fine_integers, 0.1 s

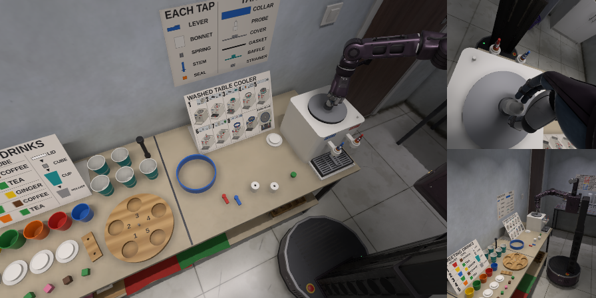R 539 -47 297, 33 -17 -93, -81 45 -37, 29, tips 12 18 104, 20 60 105, 6 61 105, -9 34 56, -18 33 50. Base. Camera 108 670 988, 47 -24 -85, -42 -91 2
53934,-4656,29713,-14786,25024,-4762,2940,1248,1834,10428,2034,6008,10535,564,6060,10481,-855,3368,5563,-1819,3259,5030,0,0,0

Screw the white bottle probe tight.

53998,-4722,29682,-15230,24706,-4714,2891,1262,1837,10429,2033,6011,10533,566,6064,10477,-864,3377,5495,-1797,3255,5038,-4,13,1
